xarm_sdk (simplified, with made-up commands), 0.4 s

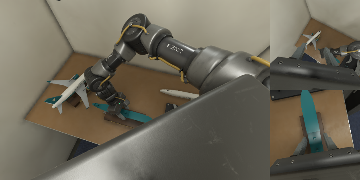R 346 -82 86, -35 -24 -90, -74 67 11, 56. L 485 17 637, 50 5 -87, -37 -89 -26, 62. Base. Head -26 61. Camera 110 -29 765, 44 -21 -87, -44 -90 0
right.set_servo_cartesian([346.5, -81.6, 85.9, 173.3, -24.4, -129.5])
right.set_gripper_position(434)
left.set_servo_cartesian([485.2, 17.3, 637.4, -163.3, -25.2, -29.8])
left.set_gripper_position(478)
base.move(0.0, 0.0, 0.0)
head.move(-25.8, 60.7)

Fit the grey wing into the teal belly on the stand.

right.set_servo_cartesian([356.4, -98.1, 150.8, 178.0, -24.3, -128.2])
left.set_servo_cartesian([484.9, 17.2, 637.5, -163.3, -25.2, -29.8])
base.move(0.4, 0.0, 0.0)
